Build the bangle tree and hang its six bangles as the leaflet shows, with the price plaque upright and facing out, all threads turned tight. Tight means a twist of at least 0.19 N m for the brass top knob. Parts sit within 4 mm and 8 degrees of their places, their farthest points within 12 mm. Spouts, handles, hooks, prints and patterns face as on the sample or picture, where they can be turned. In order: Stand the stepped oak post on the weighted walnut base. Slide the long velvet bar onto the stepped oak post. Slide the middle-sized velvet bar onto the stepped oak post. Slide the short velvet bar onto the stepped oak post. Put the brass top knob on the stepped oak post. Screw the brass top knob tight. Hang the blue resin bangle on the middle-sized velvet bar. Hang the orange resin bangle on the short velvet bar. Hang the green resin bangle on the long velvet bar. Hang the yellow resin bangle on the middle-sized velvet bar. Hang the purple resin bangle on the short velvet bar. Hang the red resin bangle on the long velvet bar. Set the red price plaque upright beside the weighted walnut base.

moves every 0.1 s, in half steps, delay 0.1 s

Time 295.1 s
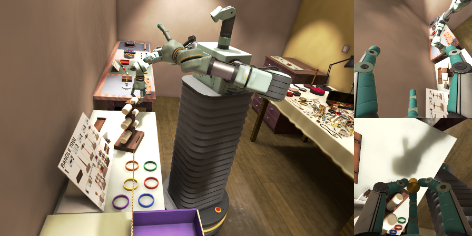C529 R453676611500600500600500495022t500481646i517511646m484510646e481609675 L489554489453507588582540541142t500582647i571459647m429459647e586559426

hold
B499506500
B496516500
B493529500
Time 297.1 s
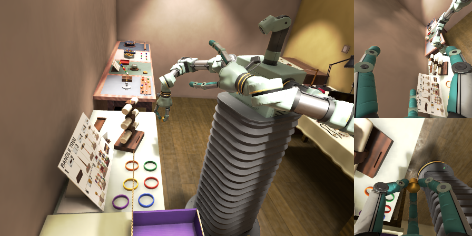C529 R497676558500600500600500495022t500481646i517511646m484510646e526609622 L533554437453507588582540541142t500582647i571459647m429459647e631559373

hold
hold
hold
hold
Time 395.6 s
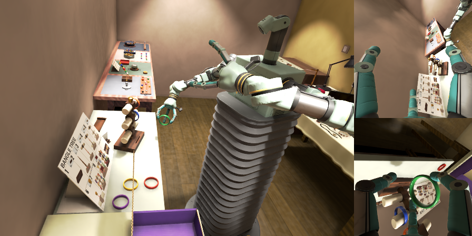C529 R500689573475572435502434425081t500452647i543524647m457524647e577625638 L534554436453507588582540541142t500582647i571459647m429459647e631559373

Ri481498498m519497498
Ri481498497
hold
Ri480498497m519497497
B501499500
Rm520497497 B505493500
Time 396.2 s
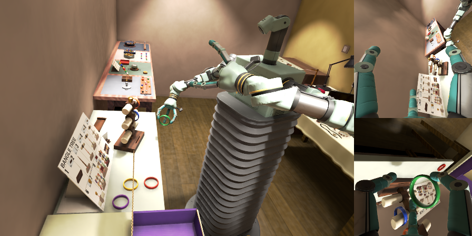C529 R500689573475572435502434425081t500452647i543524647m457524647e577625638 L534554436453507588582540541142t500582647i571459647m429459647e631559373

B513481500
Ri479497497 B521467500
B527457499
Ri479497496m521497496 B531453499
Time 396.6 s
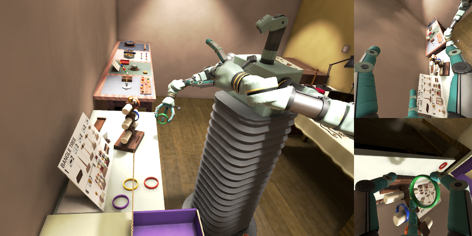C529 R495688576474572436503434425081t500452647i543524647m457524647e569625642 L529554438452506588582540542142t500582647i571459647m429459647e623559377

B531454499
Ri478497496 B526460500
B519470500
Rm522497496 B510484500
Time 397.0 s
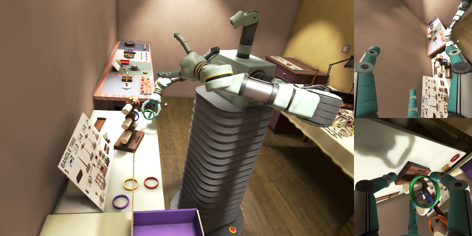C529 R471690589475572435501433425080t500452647i543524647m458524647e550625653 L503555453453508588582539541142t500582647i571459647m429459647e603559388

hold
Ri477497496 B500501500
B500500500
B502497500
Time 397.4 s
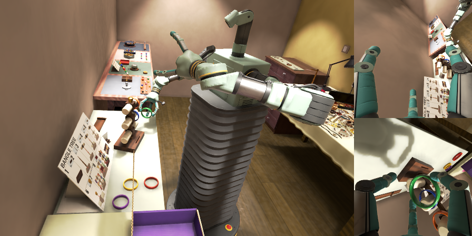C529 R470689591475572435502434425080t500452647i543524647m458524647e547625656 L504554453453507588582540541142t500582647i571459647m429459647e601560390

Rm523497496 B503496500
B504495500
Ri476497496 B503494500
B504493500
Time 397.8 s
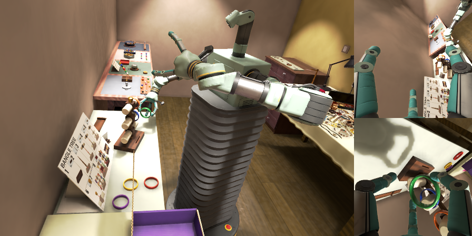C529 R467689591475572435502434425080t500452647i543524647m458524647e544625656 L500554454453507588582540541142t500582647i571459647m429459647e597559391

Ri476497495m524497496 B504494500
B504493500
Ri475497495 B505493500
B506492500
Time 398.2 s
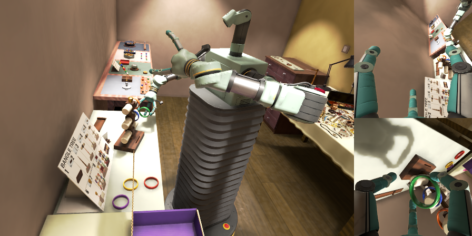C529 R465689593475572435502434425080t500452647i542524646m458524647e541625658 L498554456453507588582540541142t500582647i571459647m429459647e594559393

B506491500
Rm525497495 B506490500
Ri475496495 B506491500
B506491499
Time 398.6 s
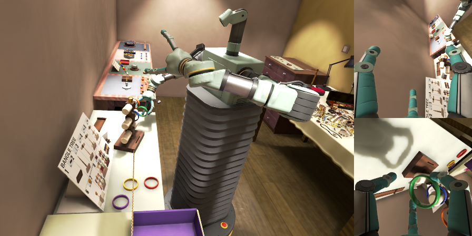C529 R461689595475572436502434425080t500452647i542524646m458524647e537625660 L494554458453507588582540541142t500582647i571459647m429459647e591559395

Ri474496495 B506491499
Rm526497495 B506491500
B505491500
B505491500
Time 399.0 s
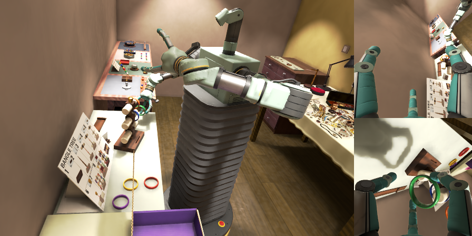C529 R457689598475572435502434425080t500452647i542524646m458524647e534625662 L490554461453507588582540541142t500582647i571459647m429459647e587559397

B506491500
Ri473496495m527497495 B506492500
B505492500
B504493500
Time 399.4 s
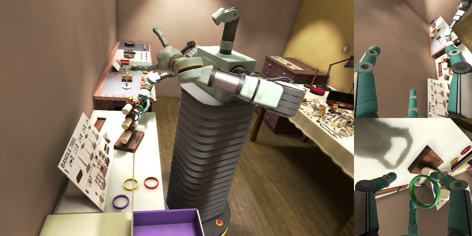C529 R453689600475572435502434425080t500452647i542524646m458524647e530625665 L486554463453507588582540541142t500582647i571459647m429459647e583559399

B504494500
B504495500
B504495500
Ri472496494m528496494 B503495500
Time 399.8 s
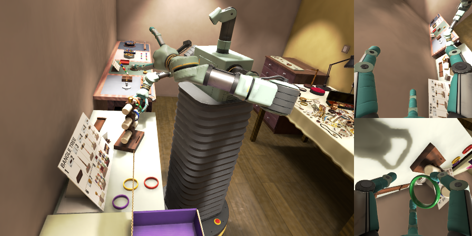C529 R450689602475572435502434425080t500452647i542524646m458524647e527625666 L483554465453507588582540541142t500582647i571459647m429459647e580559401

B502496500
B501497500
hold
Ri471496494 B501499500
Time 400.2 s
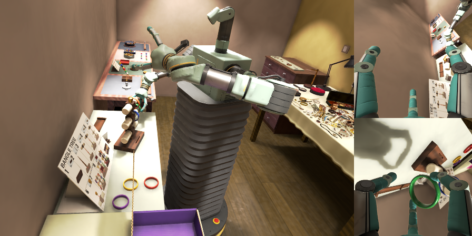C529 R449689603475572435502434425080t500452647i542524646m458524646e526625667 L481554466453507588582540541142t500582647i571459647m429459647e579559402

Rm529496494
hold
B501499500
B502497500
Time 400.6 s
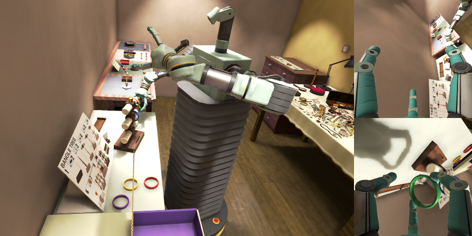C529 R449689603475572435502434425080t500452647i542524646m458524647e525625667 L481554465453507588582540541142t500582647i571459647m429459647e578559402

Ri470496494 B502496500
B502496500
Rm530496494 B503496500
B503496500
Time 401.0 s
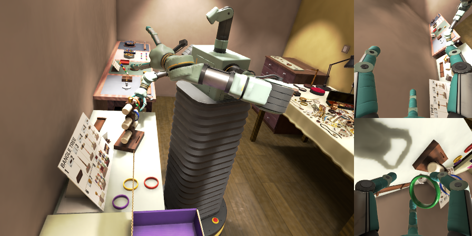C529 R447689603475572435502434425080t500452647i542524646m458524647e524625668 L480554466453507588582540541142t500582647i571459647m429459647e577559403

B503496500
B503496500
Ri469496493m530496493 B502496500
Rm531496493 B502497500
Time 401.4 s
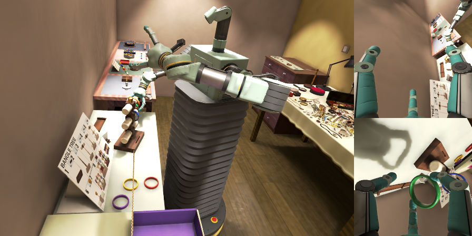C529 R445689604475572435502434425080t500452647i542524646m458524647e522625669 L478554467453507588582540541142t500582647i571459647m429459647e575559404

hold
B501499500
Rm531495493
hold
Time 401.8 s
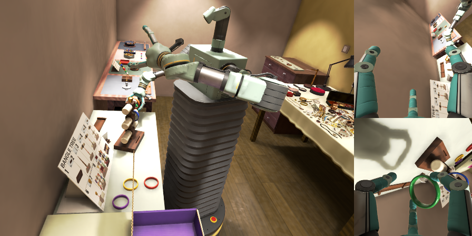C529 R444689605475572435502434425080t500452647i542524646m458524646e521625670 L477554468453507588582540541142t500582647i571459647m429459647e574559404

Ri468495493
Rm532495493
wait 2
R508508488
R518520474i467495493
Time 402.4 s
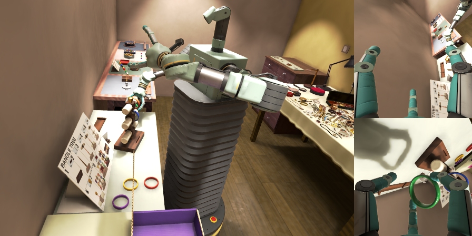C529 R444689605475572436502434425080t500452647i542524646m458524647e521625669 L477554468453507588582540541142t500582647i571459647m429459647e574559404

R530538456498498500500
R538550446
R542558440i467495492m533495492
R540556442500500502500
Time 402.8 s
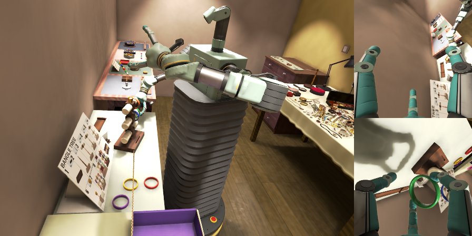C529 R449696598475572435502433426080t500452647i542524647m458524647e523630667 L477554468453507588582540541142t500582647i571459647m429459647e574559404

R530542446
R518524454
R508510470i466495492
Rm534494492
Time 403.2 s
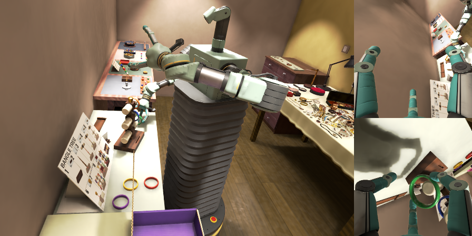C529 R454704589474571435503433426080t500452647i542524647m458524646e526638662 L477554468453507588582540541142t500582647i571459647m429459647e574559404

hold
R502498500
hold
R502498498500502500500
R498498486
R496498474i465495491
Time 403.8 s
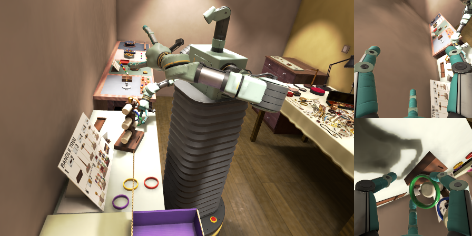C529 R454704587474572435503433426080t500452647i542524647m458524647e525639661 L477554468453507588582540541142t500582647i571459647m429459647e574559404

R494498464m535494491e490526478
R494498460
R494500458
R496500458
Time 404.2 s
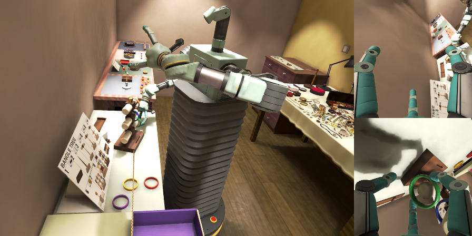C529 R453704582474572435502433426080t500452647i542524647m458524646e524643658 L477554468453507588582540541142t500582647i571459647m429459647e574559404

R494500458
R494500460
R496504468m536494491
R498506476
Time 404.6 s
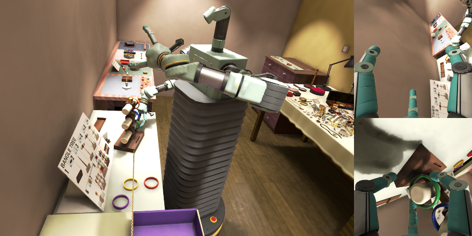C529 R451705575474572435502433425080t500452647i542524647m458524646e522647654 L477554468453507588582540541142t500582647i571459647m429459647e574559404

R500508486i464495491
R500508492t500496500i467497492m533496492
R502506500i468498492
R502504504t500496500m532497493
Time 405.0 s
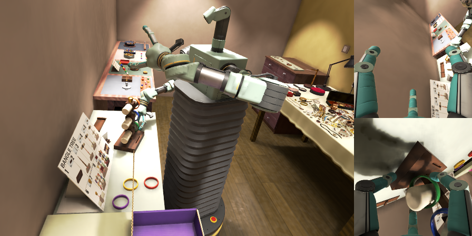C529 R451706571474572435502433425081t500452647i542524647m458524646e521650651 L477554468453507588582540541142t500582647i571459647m429459647e574559404

R502502504t500496500i471499494m530498494
Ri471499494m529498494
R500500504t500496500i474500495m526500495
Rt500498500
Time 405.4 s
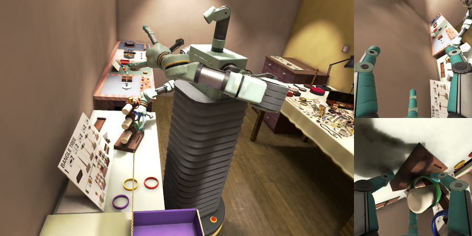C529 R451707572474572435502433426085t500447647i542526647m458525647e521650651 L477554468453507588582540541142t500582647i571459647m429459647e574559404

Rt500496500i478501497m522501497
R502500502i479501497m521500497
Ri480500498m519500498
Ri482500498m518500498
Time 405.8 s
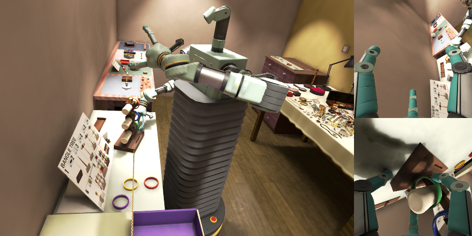C529 R451707572474572435502433426090t500443647i543529647m458528647e521650651 L477554468453507588582540541142t500582647i571459647m429459647e574559404

Ri483500498m517500498
Ri484500498m515500498
Ri485499498m514500498
Ri486499498m513499499
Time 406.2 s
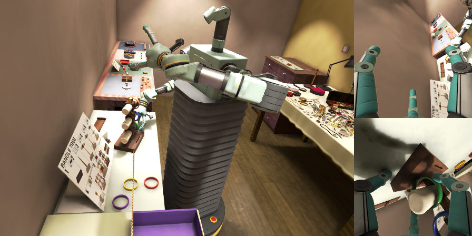C529 R451708572474572435502433426092t500442647i543531647m457530647e521650651 L477554468453507588582540541142t500582647i571459647m429459647e574559404

Ri487499499m512499499
Ri488499499m511499499
Ri489499499m510499499
Ri491499499m509499499
Ri492499499m508499500
Ri493499499m507499500
Ri494499500m505499500
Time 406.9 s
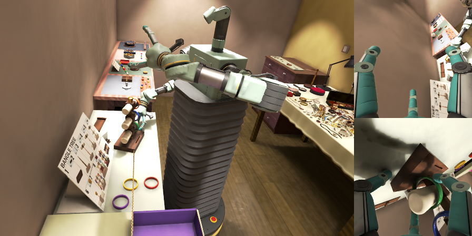C529 R451708572474572435502433426093t500442647i543531646m456531647e521650651 L477554468453507588582540541142t500582647i571459647m429459647e574559404

Ri495499500m504498500
Ri497499500m503498500
Ri498499500m502498500
Ri499499500m501498500
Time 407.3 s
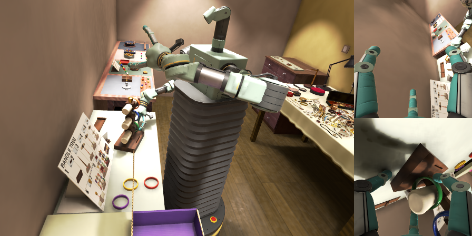C529 R451708572474572435502433426094t500442647i543531646m456530647e521650651 L477554468453507588582540541142t500582647i571459647m429459647e574559404

Ri500499500m500498500
Ri501498500m499498500
Ri502498500m498499500
Ri503498500
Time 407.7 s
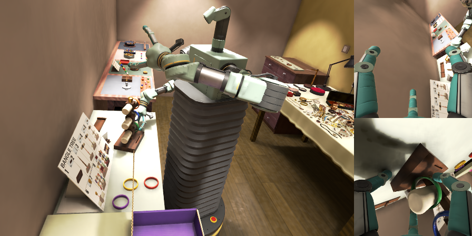C529 R451708572474572435502433426093t500442647i544530647m454528647e521650651 L477554468453507588582540541142t500582647i571459647m429459647e574559404

Ri505499500m496501500
Ri505500500
hold
Ri502501500m498501500
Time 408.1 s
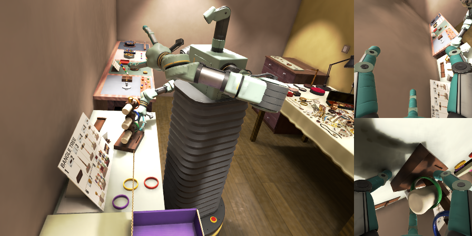C529 R451708572474572435502433426098t500442647i549528647m451528647e521650651 L477554468453507588582540541142t500582647i571459647m429459647e574559404

Rt500498500i503502500m497502500
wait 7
R500498502
hold
hold
hold
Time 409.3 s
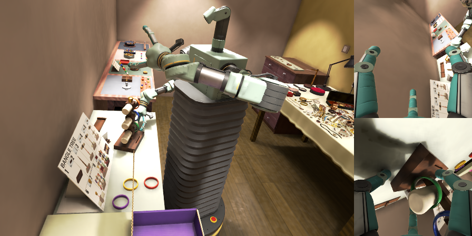C529 R451708572474572435502433426104t500440647i552530647m448530647e521650651 L477554468453507588582540541142t500582647i571459647m429459647e574559404

R504486510
R510476520
R514464530e512474528
R516460536
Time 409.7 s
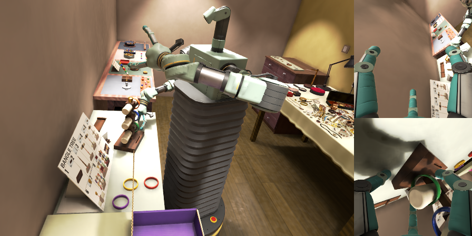C529 R451705574474572435502433425104t500440647i552530647m448530647e522648652 L477554467453507588582540541142t500582647i571459647m429459647e574559404

R516452548502502500500
R510446558506504502500
R488448578516512504500
R459458590524520510500e506462528
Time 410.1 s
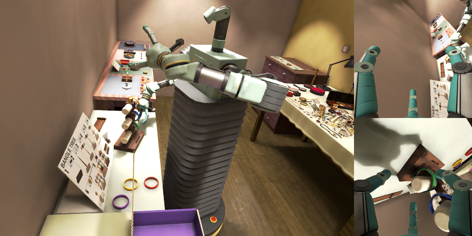C529 R453697583473573437501435424104t500440647i552530647m448530647e524641659 L477554468453507588582540541142t500582647i571459647m429459647e574559404

R436478586534530516500e506502498
R424496570540536524500e512544466
R424510548542540530500e516580434
R428516532542540534500e523602406
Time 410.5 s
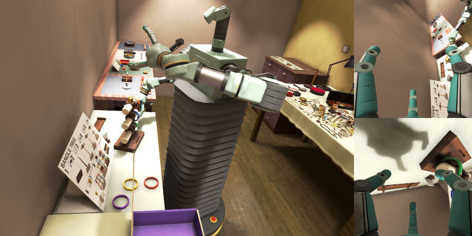C529 R442695597456580459493451413104t500440647i552530647m448530647e526638661 L477554468453507588582540541142t500582647i571459647m429459647e574559404

R436518518540542534500
R440518512538542536500
R446516508536540534500
R450514508532534530500
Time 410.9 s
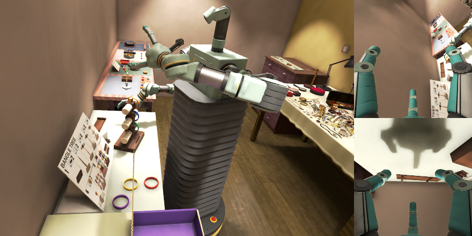C529 R430698602434574490479469407104t500440647i552530647m448530647e530655644 L477554468453507588582540541142t500582647i571459647m429459647e574559404

R454510510524526522500
R462506512516518516500
R474502512
hold
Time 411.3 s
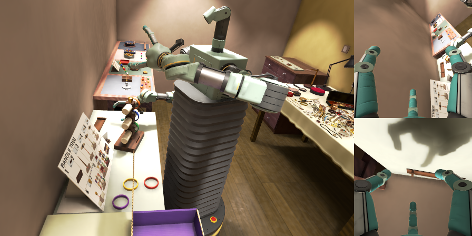C529 R422699604425565510469479407104t500440647i552530647m448530647e530666628 L477554467453507588582540541142t500582647i571459647m429459647e574559404

hold
hold
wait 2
L500496502500500502500
L494490506498496510500
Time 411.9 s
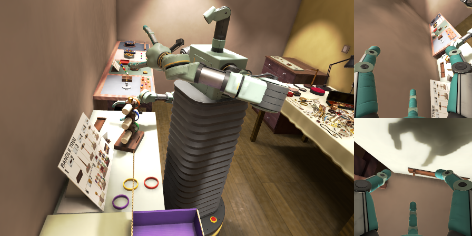C529 R421699605424564511468479408104t500440647i552530647m448530647e530666626 L477554467453507588582540541142t500582647i571459647m429459647e574559404

L484482512494492520500e490494502
L474472516490488532500e488488504
L466464520486484542500e482484506
L460460522482480550500e480484506
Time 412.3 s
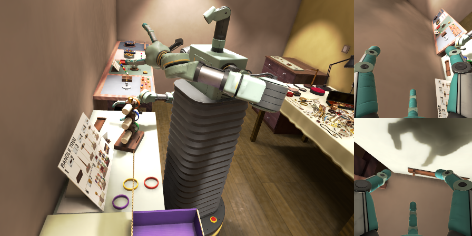C529 R421699604424564511468479408104t500440647i552530647m448530647e530666626 L475552468449504586576549543142t500582647i571459647m429459647e573558405

L454456524476474554500e478486506
L450454522472468556500e476482508
L448456520468464558500e476478510
L448462516462462556500e476476510
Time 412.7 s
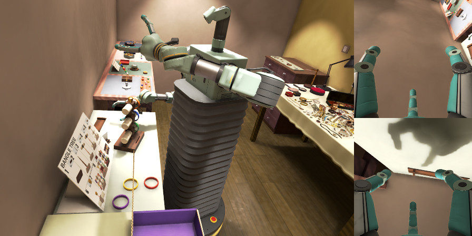C529 R421699605424564511468479408104t500440647i552530647m448530647e530666626 L466545472437498578551574543142t500582647i571459647m429459647e570555406

L452468512458460550500e474476512
L456474508454460544500e476480510
L462482504452460538500
L470488502452462530500
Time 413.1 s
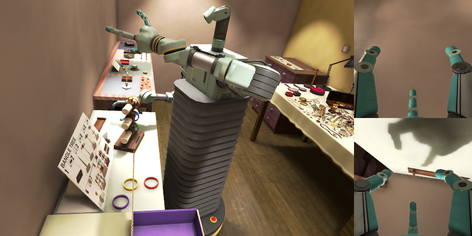C529 R421699605424564511468479408104t500440647i552530647m448530647e530666626 L457539473423493563516594530142t500582647i571459647m429459647e566551408

L476494502456466524500e482482510
L482498500462472518500e484488508
L486502500468478512500e484494506
L492500498476486508500e490494504
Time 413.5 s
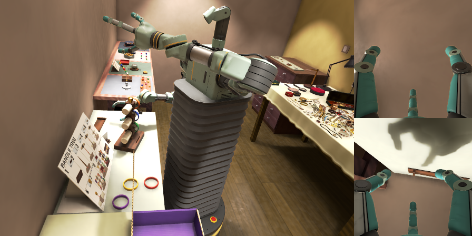C529 R421699605424564511468479408104t500440647i552530647m448530647e530666626 L451538473411495546495600502142t500582647i571459647m429459647e563548410

L498498500486492504500
L502498500
hold
hold
